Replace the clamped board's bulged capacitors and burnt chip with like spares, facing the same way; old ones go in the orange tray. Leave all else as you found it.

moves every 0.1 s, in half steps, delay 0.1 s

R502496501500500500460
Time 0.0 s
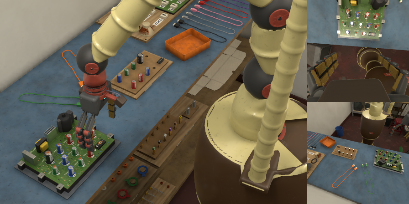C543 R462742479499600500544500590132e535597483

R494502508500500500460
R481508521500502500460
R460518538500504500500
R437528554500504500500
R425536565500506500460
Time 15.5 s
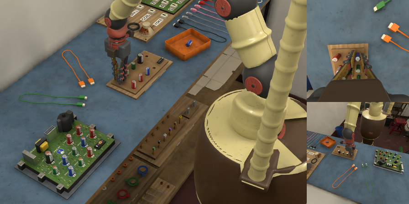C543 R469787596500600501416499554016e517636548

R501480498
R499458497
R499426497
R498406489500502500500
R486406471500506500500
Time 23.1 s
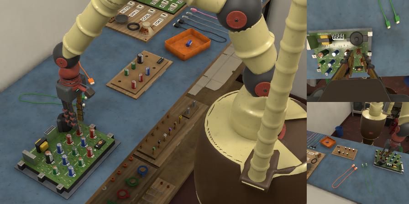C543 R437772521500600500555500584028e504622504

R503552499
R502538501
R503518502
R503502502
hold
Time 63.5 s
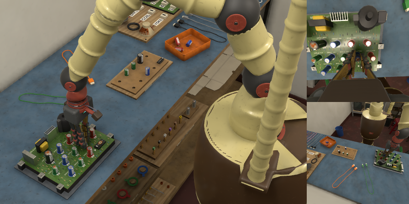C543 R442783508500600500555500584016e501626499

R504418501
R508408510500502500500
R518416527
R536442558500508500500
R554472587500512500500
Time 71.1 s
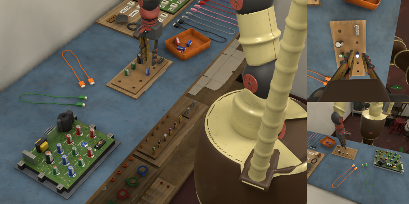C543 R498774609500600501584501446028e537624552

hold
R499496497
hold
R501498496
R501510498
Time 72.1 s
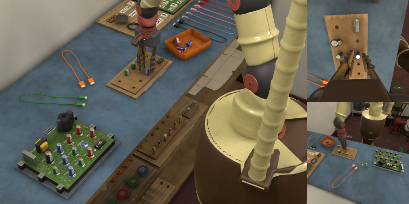C543 R497783608500600501584501446028e534629554

R502512497
Re487506513
hold
R499498497500500500472
hold
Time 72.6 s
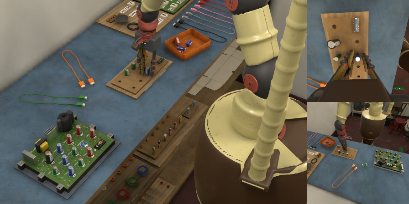C543 R497786607500600501584501446028e533631556

R501496498
hold
hold
hold
hold
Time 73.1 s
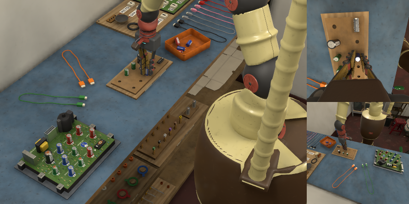C543 R497786608500600501584501446016e533631556

hold
hold
hold
R499482497
R499462497
R499430497
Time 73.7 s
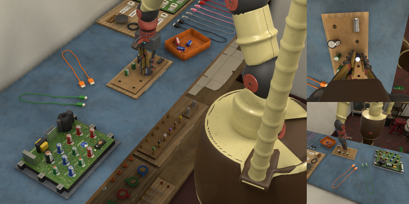C543 R497785608500600501584501446016e533631556

R498410492
R488408475500496500500
R476422453498490499500
R459450422498476499500
R445474400498464499500
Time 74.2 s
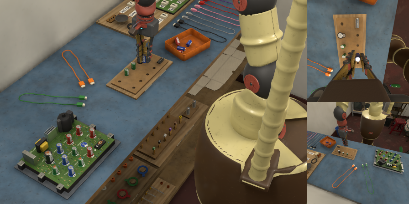C543 R494765601499600501586501450016e537618546

R439490386500454500500
R437492383500448500500
R438492381498442499500
R437492383497438501500
R439494384497436501500
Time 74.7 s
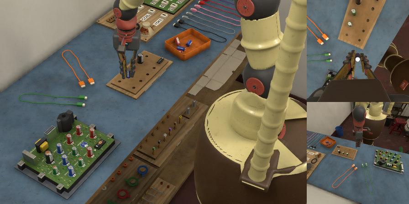C543 R478762572500600502600500492016e530612530

R439494384497436501500
R439494384497436501500
R437494383497436501500
R437494383497438501500
R437494385499440502500
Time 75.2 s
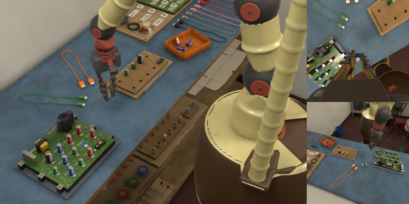C543 R461762542500600502588499547016e522610515

R436494387499444502500
R438494388497448501500
R446500398497458501500
R454512414497468501500
R471540442497482501500
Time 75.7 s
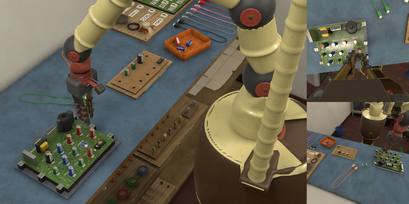C543 R446761514500600502560499580016e515612500

R482560469
R495568489
R501558498
R504546501
R504534501501498503500
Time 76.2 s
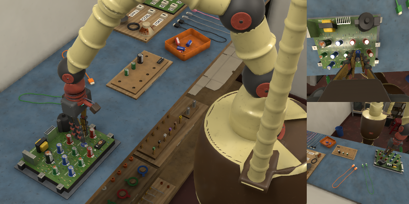C543 R442776508500600501555499583016e505621498

R502518501
hold
hold
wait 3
R505496503
hold
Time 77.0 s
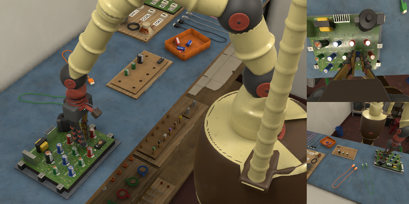C543 R442780508499600501555500584016e503624498

hold
hold
R502500501
R503502499
R503504499
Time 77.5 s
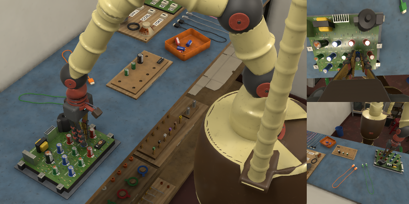C543 R442780508499600501555500584016e503624498

R503504499
R502504501
R502502501
R502502501
R503502499
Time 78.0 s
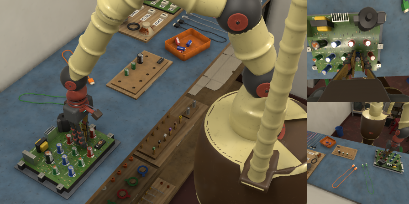C543 R442782508499600501555500584016e502626498

hold
R502498501
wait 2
R504504501
R504512501
R504514501
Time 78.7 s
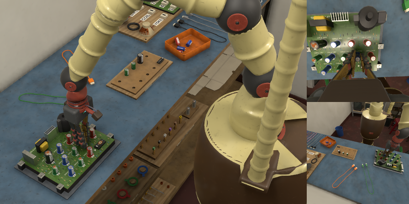C543 R442783508499600501555500584016e501626498

R506520502
hold
hold
hold
R504506501
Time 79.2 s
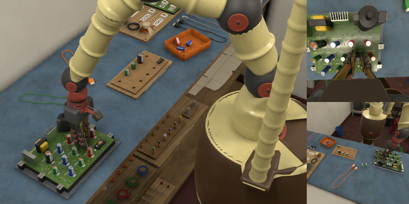C543 R442783508499600501555500584016e501627499

R502496501500500500512
R502494501
hold
hold
hold
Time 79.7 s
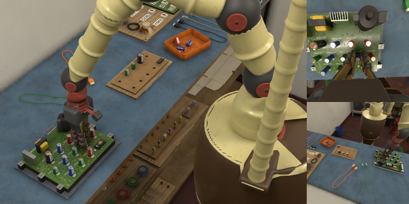C543 R442783508499600501555500584018e501627499

R504494501
R504492501
R504476501
R503458499
R501434498
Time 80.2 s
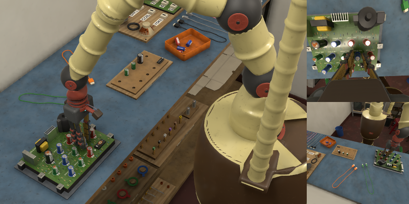C543 R442780508499600501555500584028e502625498

R501424491
R501436467
R503462439
R503486417
R501498413
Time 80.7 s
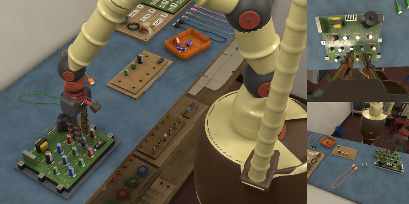C543 R442767499499600501555500584028e510616494

R503522432
R504542459
R504556483
R501558498
R502548501
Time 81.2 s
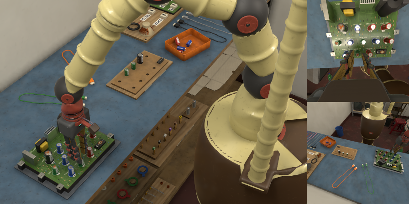C543 R442776486499600501555499584028e505621486

R504536501
R503516499
hold
hold
R503496502500500500472
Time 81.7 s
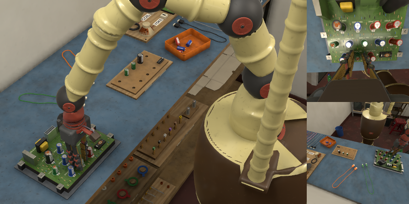C543 R442783486499600501555500584028e501626486

hold
hold
hold
hold
hold
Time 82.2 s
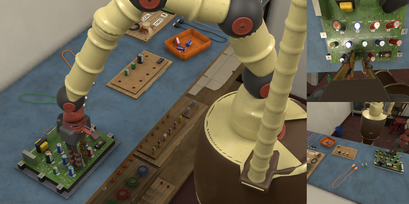C543 R442783486499600501555500584017e501626486

hold
hold
hold
hold
R503484502
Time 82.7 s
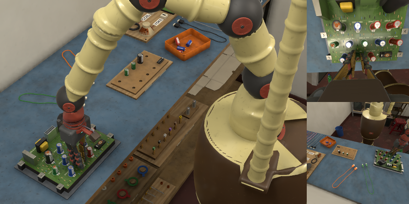C543 R442783486499600501555500584016e501626486

R503470502
R503444502
R504426501
R504410508
R513412521
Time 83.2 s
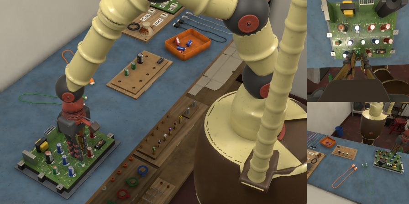C543 R443772487499600501555500584016e506620486

R527436550
R544468578
R556490603
R561496614
R566500617
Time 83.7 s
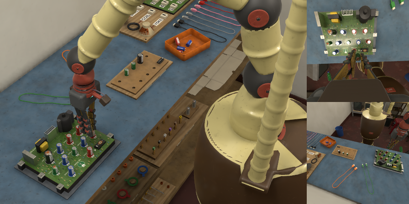C543 R452761505499600500555501584016e517610494

R566500617
R564500616
R566500617
R565500619
R565500619
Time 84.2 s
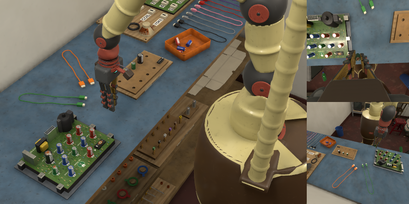C543 R468761535499600500555501584016e525608509

R565500619
R565502619
R565502619
R563500617
R563500617
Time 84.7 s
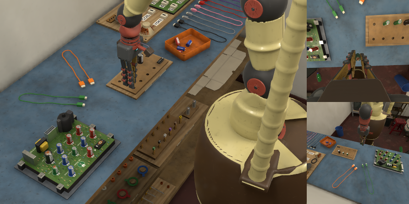C543 R484762566499600500555501584016e533609524

R565500619501500498500
R565500619
R563500617
R563502617
R563502617
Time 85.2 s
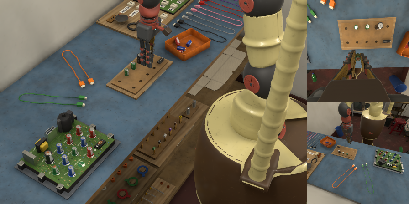C543 R500763596499600499555501584016e540613540

R561502616
R561504616
R561510616503500499500
R561516616
R561522614
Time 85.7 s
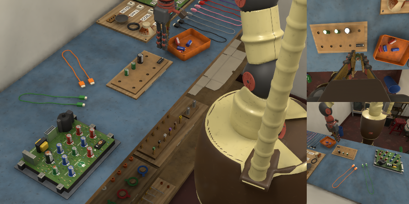C543 R516765627499600499555501584016e547621557

R559526610
R552526595
R541524578
R530518556
R520510535
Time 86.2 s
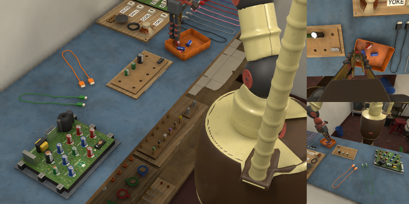C543 R529772652499600499555501584016e553635572

R509502516
R502498504
hold
hold
hold
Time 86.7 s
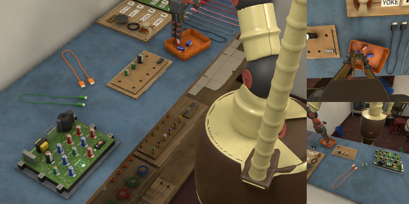C543 R530774655499600501555500584016e554639575

hold
R499496494
hold
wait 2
R521498502
R542502506
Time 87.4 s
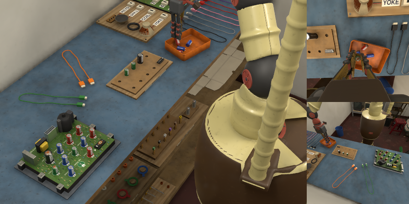C543 R530774655499600501555500584016e554639575

R568506510
R580512513
R570530511
R547546505
R522548500
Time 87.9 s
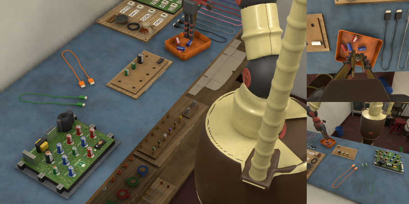C543 R546777658499600500555500584016e562641578

R507534500503500499512
R501516498
Re497508515
R502496497500500500500
hold
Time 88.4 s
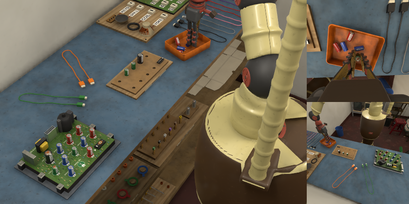C543 R548786659499600501555500584016e563646581

hold
R499496497
hold
hold
hold
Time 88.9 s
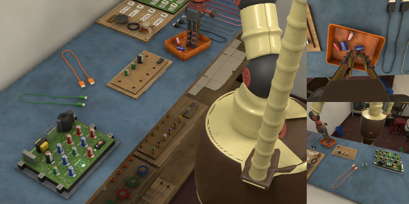C543 R548786659499600501555500584028e563646581

R501474498
R499452497
R491432492
R477434477
R449452461
